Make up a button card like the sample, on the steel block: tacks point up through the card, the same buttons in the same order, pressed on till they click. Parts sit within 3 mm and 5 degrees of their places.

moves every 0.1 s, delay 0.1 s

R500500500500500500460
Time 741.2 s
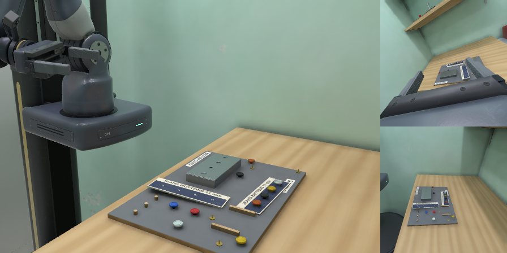C517 R446527450596507474473514405110e407443488

R505502495500500502460
R513506487501500505460
R522510478502501509460
R529514471502501512460
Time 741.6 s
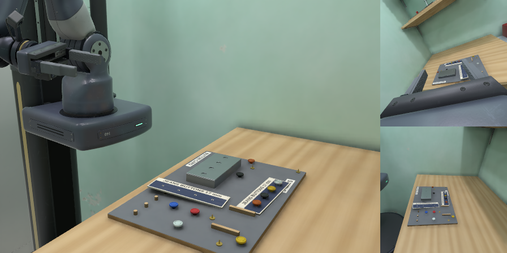C517 R450529446596512474472514405084e409443487

R533515468503501514460
R534516466503502514460
R535517464502502515460
R534518464503502515467
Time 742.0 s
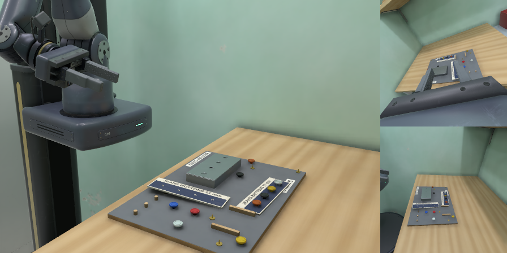C517 R464536432591532474468512406048e419442486

R534517465503502514500
R534518466502501514500
R533519465502501514500
R533519465502502514500
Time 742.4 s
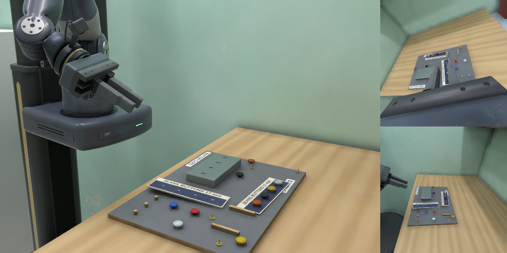C517 R479543416581552474465509407020e428444481

R533519465502502513500
R532520466502502513500
R531520466502501513500
R532520467502501512500
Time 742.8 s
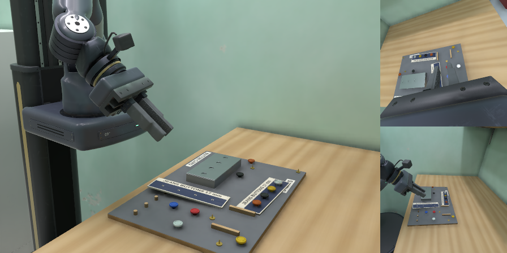C517 R493552401569568475462505408020e438448471

R529519469502502511500
R525517473502501510500
R522515477501501508500
R517512482500501506500
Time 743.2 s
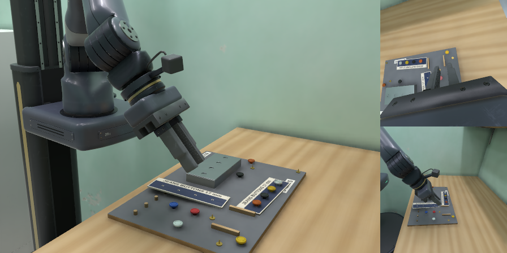C517 R505560387556579477460502408020e448457461

R512508487500500504500
R508505492500500503500
R504502496
R501500499
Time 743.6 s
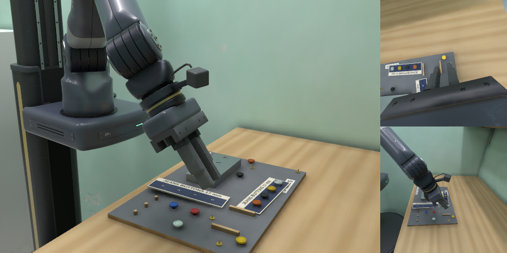C517 R510564382551583477460500408020e454463456

hold
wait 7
R499498501
hold
hold
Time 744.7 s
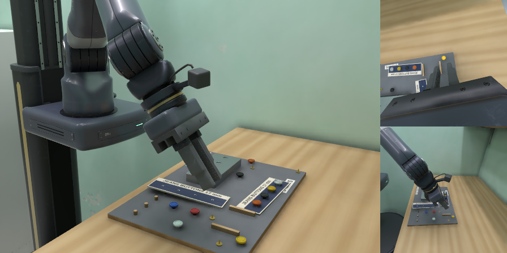C517 R510564382551583477460500408020e454463456

R500501500
R503504494501501500500
R505508489
R504519491500501500500
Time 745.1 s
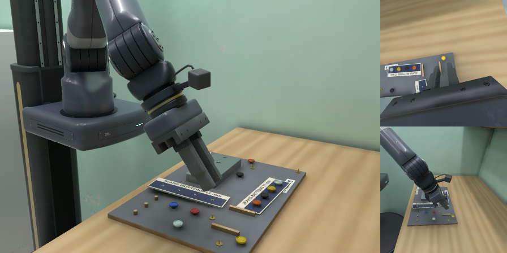C517 R510565381551583477459500409020e454464455

R501529495
R500528498
R500523499
R500516499
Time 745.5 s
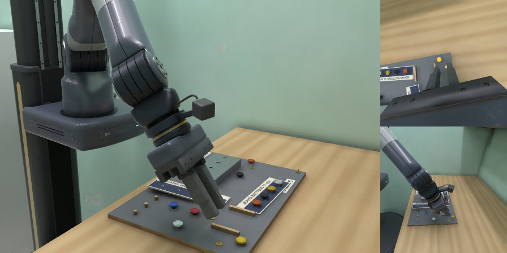C517 R512575378551583477459500409020e457471450

R500510500500500501500
hold
hold
R499499501
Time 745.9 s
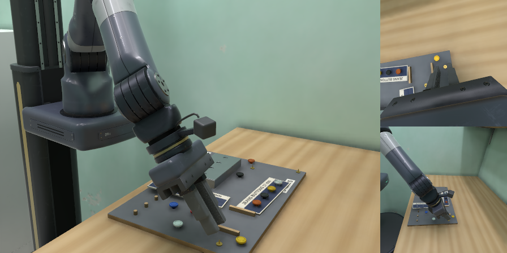C517 R512580377550583477459500409020e458474448

hold
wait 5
R502503499
R504506498
R505507498
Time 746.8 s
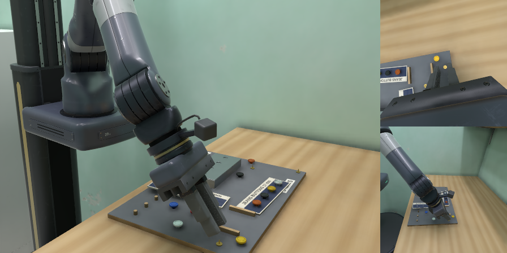C517 R512582377550583477458500409020e458475447

R504505498
R503505498
R502504498
hold
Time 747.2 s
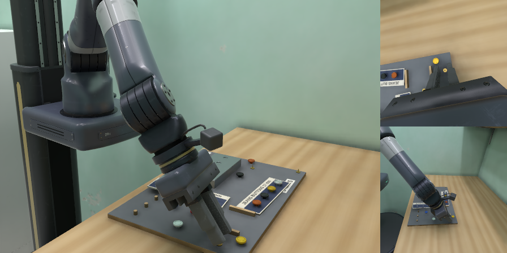C517 R514584376550583477458500409020e460478446

hold
R500499501500500499480
hold
hold
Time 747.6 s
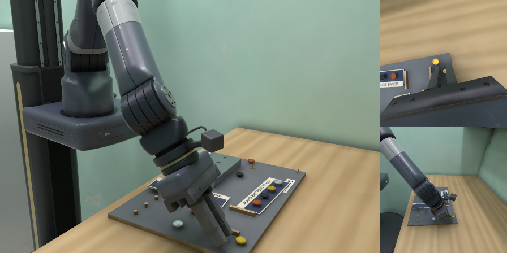C517 R515585376551583477459500409010e460478445

hold
hold
hold
R500490507500499500500
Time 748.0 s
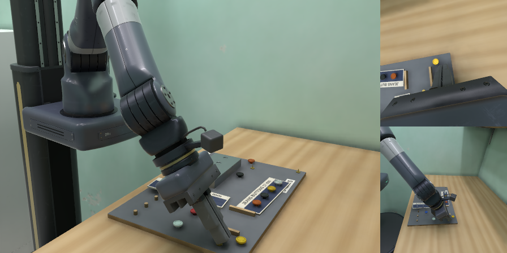C517 R515585376551583477458500409001e460478445

R500481516500497500500
R501473525500495500500
R502471533500494500500
R503476543500492500500
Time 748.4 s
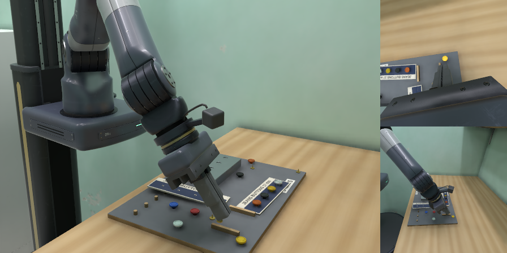C517 R515576383552583480463500407001e459472450

R504485549500491500500
R504492551500490500500
R503497552500490500500
R503500551500490500500
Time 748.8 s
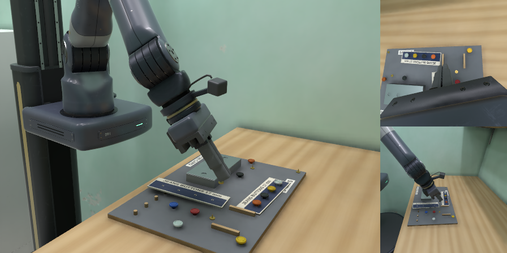C517 R517570404554583487476500403001e458461461

R504500553500490500500
R504501552501490500500
R503503551501490500500
R503506551500490500500
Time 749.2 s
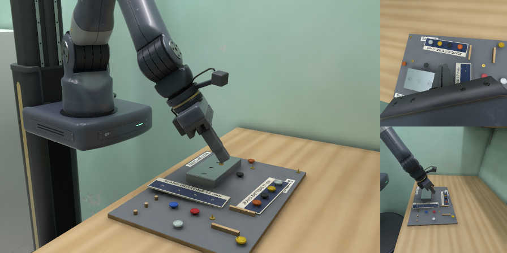C517 R520571427556583495491500400001e459455470

R503507548500491500500
R502509544501491500500
R502509538501492500500
R501508531500494500500
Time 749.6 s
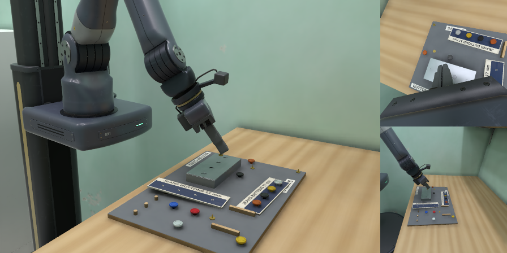C517 R521575447556583503505500400001e462452476

R501506525500495500500
R500504516
R500503511501498500500
R500501506
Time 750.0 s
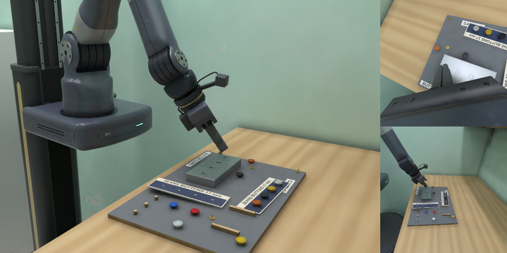C517 R522577457555583506511500401001e465452479

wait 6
R499500500
hold
hold
hold
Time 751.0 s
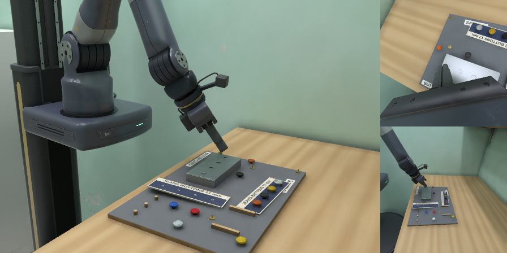C517 R522578458555583507511501401001e465452479

R500502500
R500505500
R500506500
R499504500
R499502500
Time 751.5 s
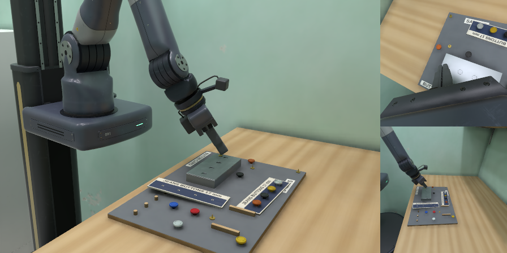C517 R522579458555583507511501401001e466454478

R499501500500500500519
hold
hold
hold
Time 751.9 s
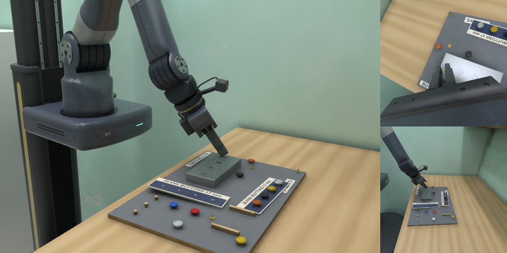C517 R522580458555583507511501401015e466454477

hold
hold
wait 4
R503492499499499500500
R509484497499497500500
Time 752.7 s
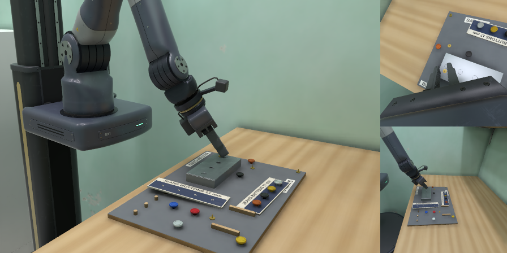C517 R522580458555583507512501401020e466454477

R518483494500495500500
R525487491500493501500
R525498492500492501500
R521508493500493501500
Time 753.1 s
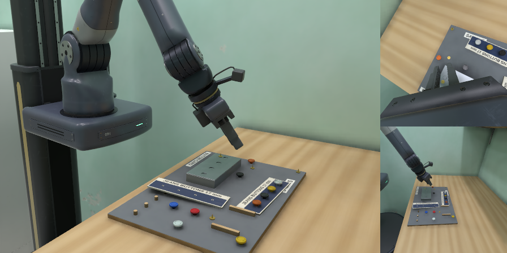C517 R531574454554584511520500402020e466453479

R515514495500495500500
R511514496500496500500
R507511497
R504506498500499500500
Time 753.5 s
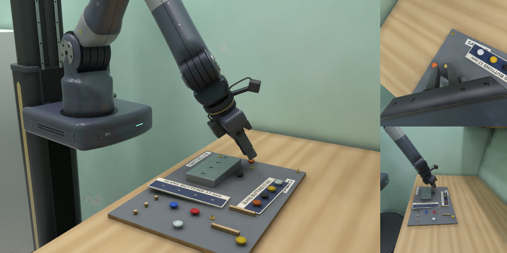C517 R537580452552584515528500404020e473459475

R501503500
hold
hold
hold
hold
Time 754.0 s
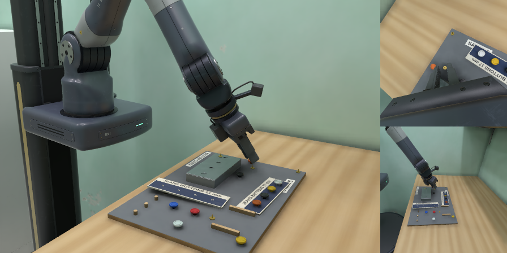C517 R538581452552584516528500404020e474461474

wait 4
R502504501500500500492
R504508501
R505509502
R504507502
R502504501
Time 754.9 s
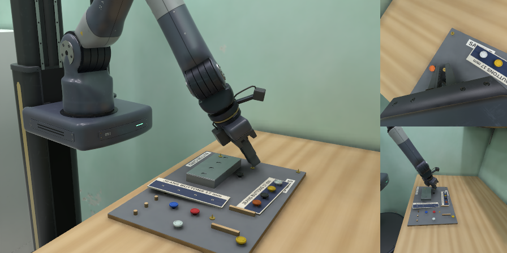C517 R540584452552584516528501404012e476463473

hold
hold
R499499501500500500488
hold
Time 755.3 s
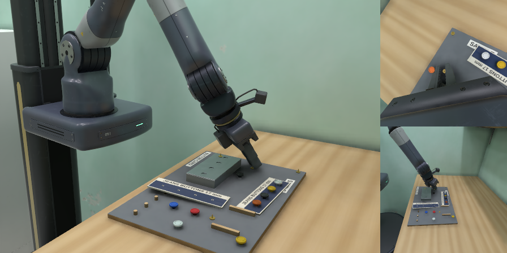C517 R541585452552584516528500404012e477464472

hold
hold
hold
hold
R499488500
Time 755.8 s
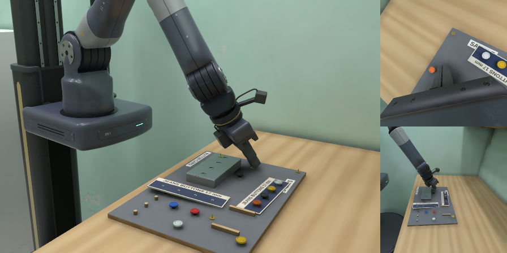C517 R540585453551584516528501404001e477464473

R496477499499500499500
R483477498499502499500
R470483496500504500500
R464491495500505500500
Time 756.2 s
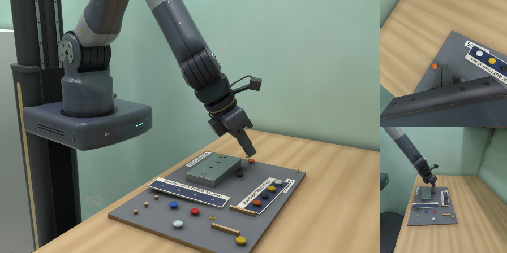C517 R536577452552584514526500403001e472458475

R464498495500505500500
R469503496500504501500
R475505497500503501500
R483505498501502500500
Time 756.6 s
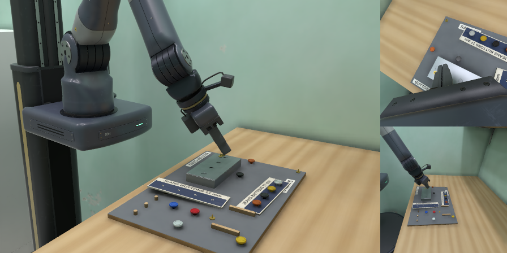C517 R521577450553584510519500402001e464454476

R489503499500502500500
R494501500
R498500500
hold
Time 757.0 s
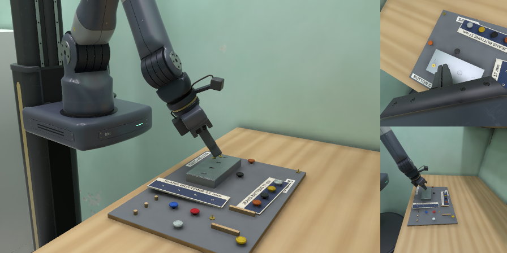C517 R518578450553584509517500402001e462453474

hold
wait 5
R499501501
R499504501
R499505501
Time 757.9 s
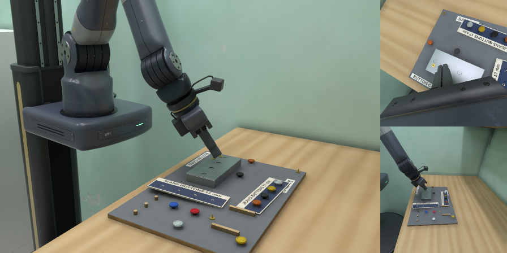C517 R517578450553584509517500401001e462454474

R499504500
hold
R499500500500500500519
hold
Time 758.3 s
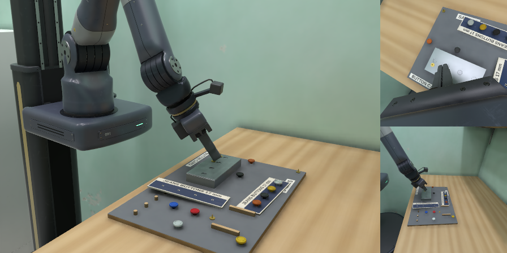C517 R517580450553584509517500402001e463455473

hold
hold
hold
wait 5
R502490500
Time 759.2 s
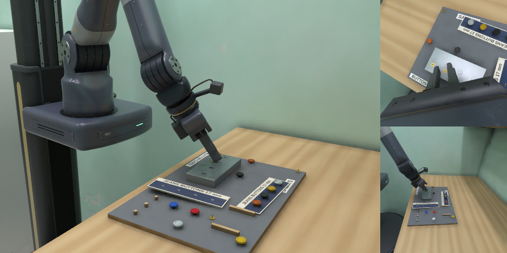C517 R517580450553584509517500402020e463455473

R507482500
R522485500500500499500
R538495499
R547500498
